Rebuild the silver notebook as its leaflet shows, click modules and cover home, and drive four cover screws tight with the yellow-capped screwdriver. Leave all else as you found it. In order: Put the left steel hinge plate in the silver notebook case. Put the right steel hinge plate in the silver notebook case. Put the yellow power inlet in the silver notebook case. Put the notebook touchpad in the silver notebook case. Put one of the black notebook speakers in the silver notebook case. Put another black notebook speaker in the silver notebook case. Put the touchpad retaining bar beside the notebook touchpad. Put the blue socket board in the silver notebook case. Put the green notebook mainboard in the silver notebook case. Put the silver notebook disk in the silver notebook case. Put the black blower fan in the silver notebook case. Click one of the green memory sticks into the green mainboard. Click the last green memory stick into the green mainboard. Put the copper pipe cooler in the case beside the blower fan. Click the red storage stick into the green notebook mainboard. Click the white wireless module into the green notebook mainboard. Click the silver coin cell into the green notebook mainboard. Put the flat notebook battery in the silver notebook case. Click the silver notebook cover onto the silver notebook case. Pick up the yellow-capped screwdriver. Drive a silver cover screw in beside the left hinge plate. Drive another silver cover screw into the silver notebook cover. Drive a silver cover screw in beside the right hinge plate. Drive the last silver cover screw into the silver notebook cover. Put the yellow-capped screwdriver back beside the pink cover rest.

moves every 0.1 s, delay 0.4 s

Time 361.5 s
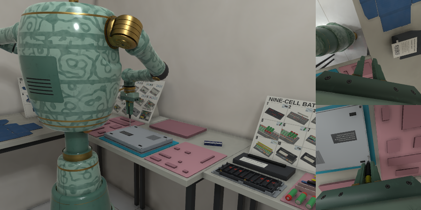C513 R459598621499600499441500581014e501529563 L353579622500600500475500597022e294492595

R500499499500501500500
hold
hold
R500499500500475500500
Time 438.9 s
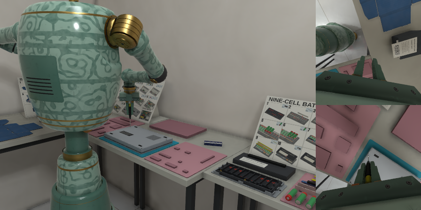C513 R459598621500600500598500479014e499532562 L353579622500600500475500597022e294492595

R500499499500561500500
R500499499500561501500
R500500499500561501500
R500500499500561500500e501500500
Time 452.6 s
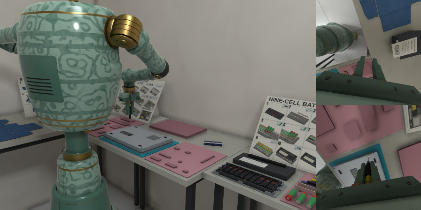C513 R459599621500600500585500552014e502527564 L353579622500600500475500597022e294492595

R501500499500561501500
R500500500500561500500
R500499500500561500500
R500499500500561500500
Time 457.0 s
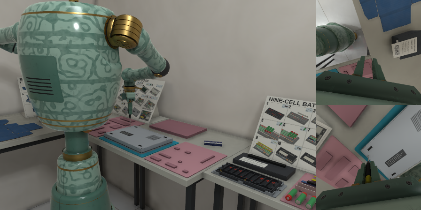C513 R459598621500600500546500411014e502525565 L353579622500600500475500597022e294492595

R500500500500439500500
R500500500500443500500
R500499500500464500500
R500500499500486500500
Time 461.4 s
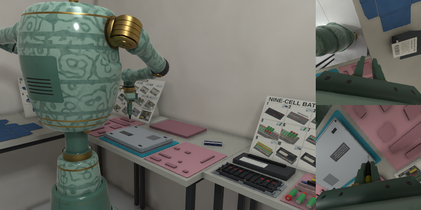C513 R459599621500600500481500598014e502525565 L353579622500600500475500597022e294492595

R500499500500476500500
R500497499500453500500
R500497499500442500500
R500498499500440500500
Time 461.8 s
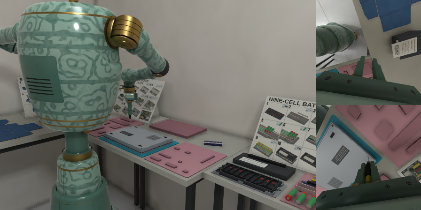C513 R459599621500600500477500597014e502525565 L353579622500600500475500597022e294492595

R500499499500440499500
R500499499500440499500
R501500500499440500500
R501500500499443500500e500497501
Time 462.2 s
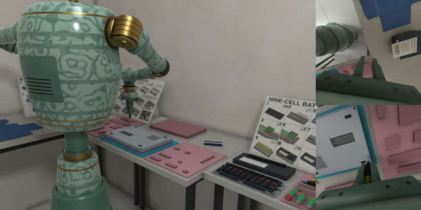C513 R459598621500600500418500557014e503525565 L353579622500600500475500597022e294492595

R500500500500463500500
hold
R500499499
R500499499500500500500
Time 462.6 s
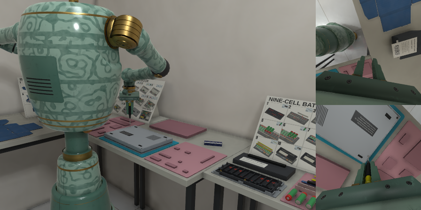C513 R459598620500600500403500475014e503525565 L353579622500600500475500597022e294492595

hold
hold
hold
hold
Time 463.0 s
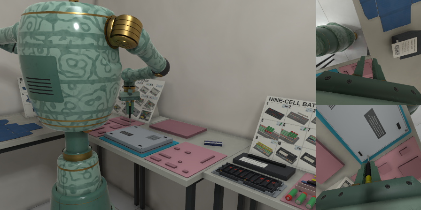C513 R459598620500600500407500463014e503525565 L353579622500600500475500597022e294492595

hold
R501499500500475500500
R501500500500450500500
R501500500499440499500
R500500500500440499500
R500500500500440500500
R500500500500440500500
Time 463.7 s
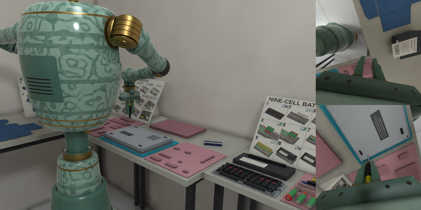C513 R459598620499600500433500426014e503525565 L353579622500600500475500597022e294492595

R500500500500439499500
R499500500500439499500
R499500500500439499500
R500500500500439500500
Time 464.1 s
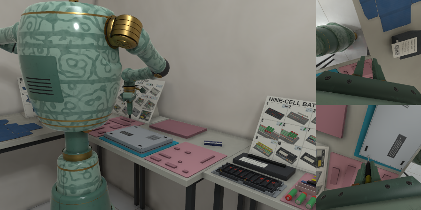C513 R459598621500600500503500400014e502526565 L353579622500600500475500597022e294492595

R500500500500439500500
R500500500500439500500
R500500499500439500500
R500500499500439500500
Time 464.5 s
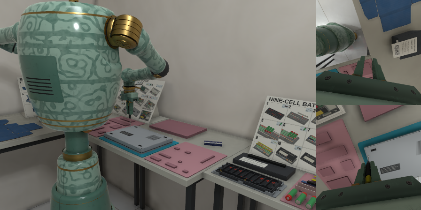C513 R459598621500600500586500449014e502526565 L353579622500600500475500597022e294492595

R500500500500439500500
R500501500500447500500
R500501500499488500500
R500500500499533500500
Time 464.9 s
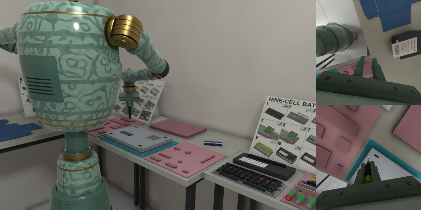C513 R459598621500600501594500535014e502527564 L353579622500600500475500597022e294492595

R500500500500556500500
R500500500500560500500e501497502
R501500499500561500500
R501499499500560499500
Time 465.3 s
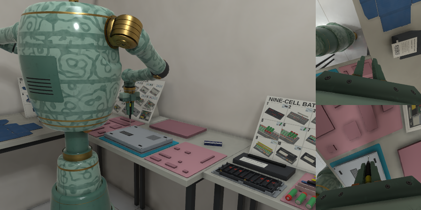C513 R459599621499600500590501543014e502527564 L353579622500600500475500597022e294492595

R500500499500560499500
R500500500501560499500
R500500499501561500500
R500500499501561500500
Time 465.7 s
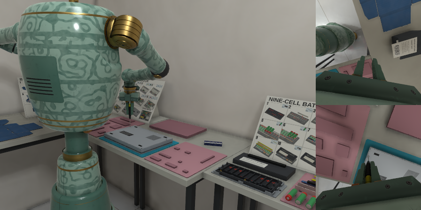C513 R459599621500600500586500448014e502526565 L353579622500600500475500597022e294492595

R500500499501561501500
R500500499501560501500
R500499499500560501500e501497501
R500499499500561501500
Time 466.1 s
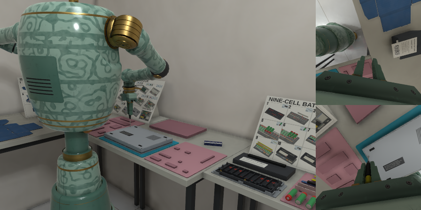C513 R459599621501600500513500401014e502526565 L353579622500600500475500597022e294492595

R500500500500561501500
R499500499500561501500
R499499499500560501500
R499500500500561500500
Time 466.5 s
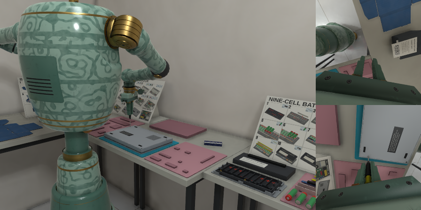C513 R459599620500600500431500427014e502526565 L353579622500600500475500597022e294492595

R500500500500561500500
R499499500500561500500
R500499500501561500500e500496502
R500500500501560500500
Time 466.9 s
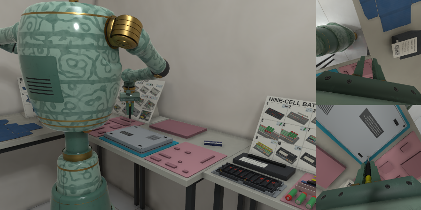C513 R459599620500600499400500496014e502526565 L353579622500600500475500597022e294492595

R500500500501560500500
R500500500500557500500
R500499500500536500500
R500499500500514500500
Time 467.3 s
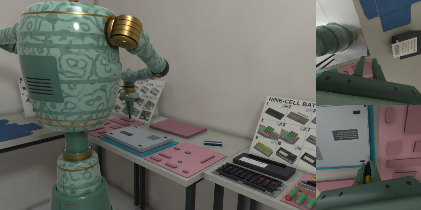C513 R459599621500600500443500582014e502525565 L353579622500600500475500597022e294492595

hold
hold
R500499499500475500500
R500498499500451500500
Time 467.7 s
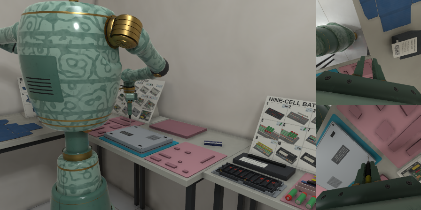C513 R459599621500600500483500598014e502525565 L353579622500600500475500597022e294492595

R500497499500441500500
R500497499500440500500
R501499499500439500500
R501500500500439500500
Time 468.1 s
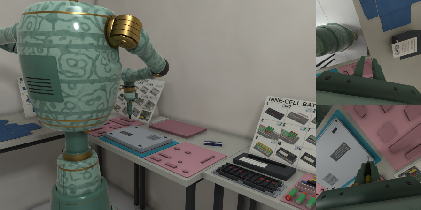C513 R459598621500600500451500587014e502525565 L353579622500600500475500597022e294492595

R501500500499440500500
R500499500499440499500
R500499500500439499500
R500500500500439500500
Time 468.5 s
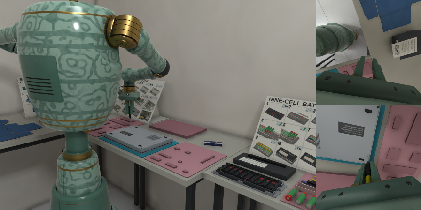C513 R459598620499600500401499517014e503526564 L353579622500600500475500597022e294492595

R501500499499439500500
R500500500499440499500
R500499500500439499500
R500499500500439500500
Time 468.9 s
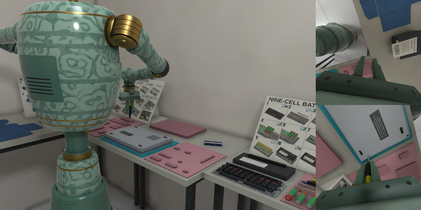C513 R459598621500600500425500434014e502526564 L353579622500600500475500597022e294492595

R500500500500440500500
R500500500500439500500
R500499500500439500500
R500499500500439500500
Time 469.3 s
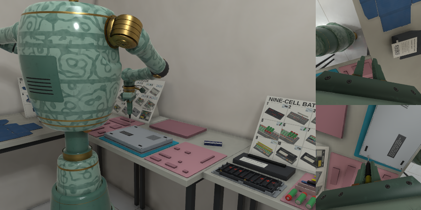C513 R459598621501600500503500400014e502526564 L353579622500600500475500597022e294492595

R499500500500440500500e502498501
R499500500500440500500
R500499500500440500500
R500499499500443500500
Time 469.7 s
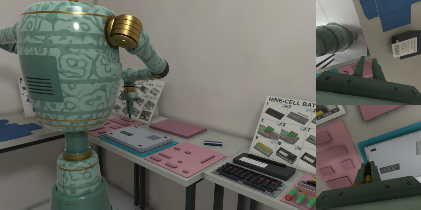C513 R459598621500600500586500449014e502527564 L353579622500600500475500597022e294492595

R500500499500464500500
R500500500500486500500
hold
hold
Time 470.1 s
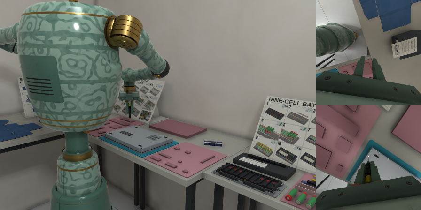C513 R459598621500600501596500529014e502526564 L353579622500600500475500597022e294492595

hold
hold
hold
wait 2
R500501499500487500500
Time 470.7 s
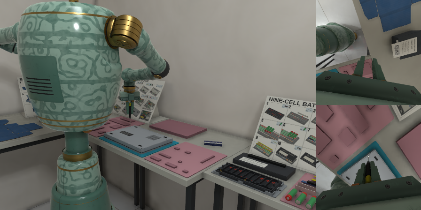C513 R459598621500600501594500533014e502526564 L353579622500600500475500597022e294492595

R500502499499474500500
R500502500499469500500
R500501500500476500500
R500500500500507500500
R500500500500540499500
R500500500500557499500
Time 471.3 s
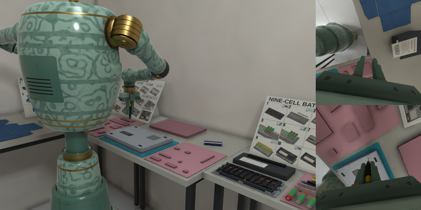C513 R459599621499600500580501559014e502527564 L353579622500600500475500597022e294492595

R501500500501561499500
R501500499501560500500
R501500499501560500500
R501500499501561500500e502497501
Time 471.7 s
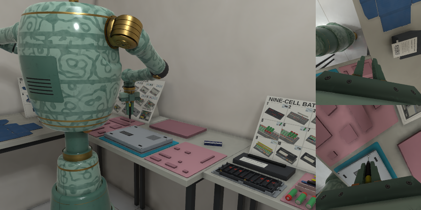C513 R459599621500600500597500523014e501527565 L353579622500600500475500597022e294492595

R500500499501561500500
R500500499501561501500
R500499499500561501500
R500499499500561501500
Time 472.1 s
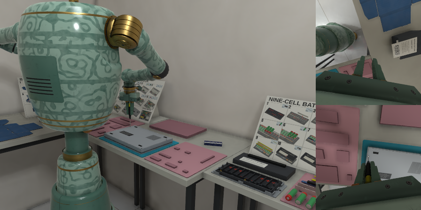C513 R459599621500600500579500439014e502527564 L353579622500600500475500597022e294492595

R500500499500561501500
R500500499500560500500
R500499500500560500500
R499499500500560500500
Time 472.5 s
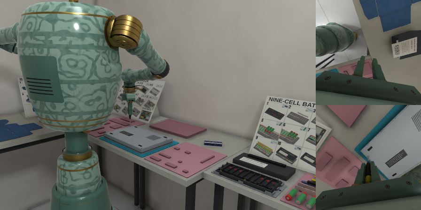C513 R459599621500600500502500400014e502527564 L353579622500600500475500597022e294492595

R499500500500561500500
R499500500500561500500e500496501
R499499500501561500500
R500499500501562500500
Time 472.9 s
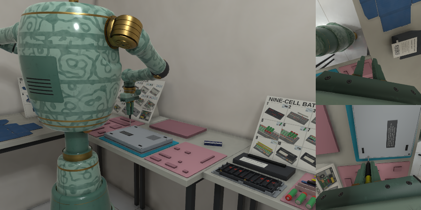C513 R459599621500600500424500435014e502527564 L353579622500600500475500597022e294492595

R500500499501562500500
R500500499501561501500
R500500500501560501500
R500499500501560501500
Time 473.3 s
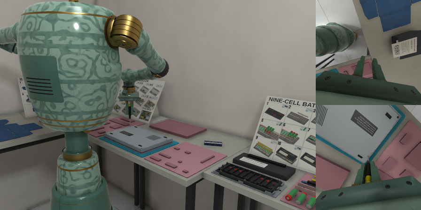C513 R459599621500600500404500529014e502526565 L353579622500600500475500597022e294492595

R500500500501557501500
R500500500500536500500
R500499500500514500500
hold
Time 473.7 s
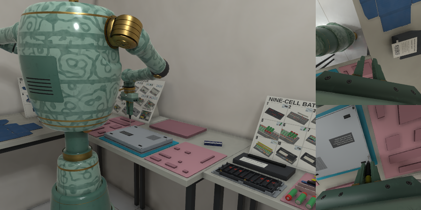C513 R459599621500600500462500592014e502526564 L353579622500600500475500597022e294492595

R500500499
R500500499500496500500
R500499499500475500500
R500497499499453500500
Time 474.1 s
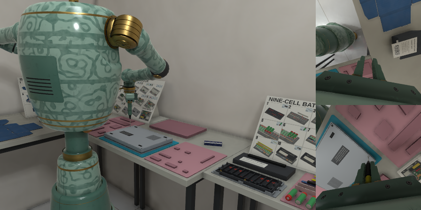C513 R459599621500600500483499599014e502526564 L353579622500600500475500597022e294492595

R500497499499442500500
R500498500499440500500
R501499500500440500500e500497502
R500499500500440500500
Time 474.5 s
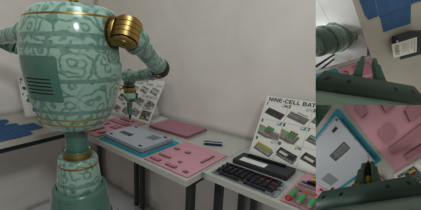C513 R459598620499600500450500587014e502526564 L353579622500600500475500597022e294492595

R501499500500439499500
R500500499499439499500
R500500499499439499500
R500499500500440500500
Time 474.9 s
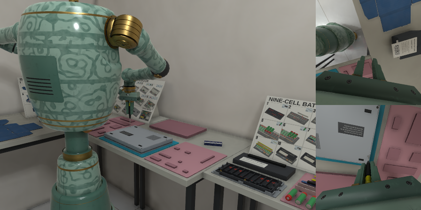C513 R459598621499600500400499506014e502526565 L353579622500600500475500597022e294492595

R500499500500439500500
R501500500500439500500
R500500500500439500500
R500499500500439500500
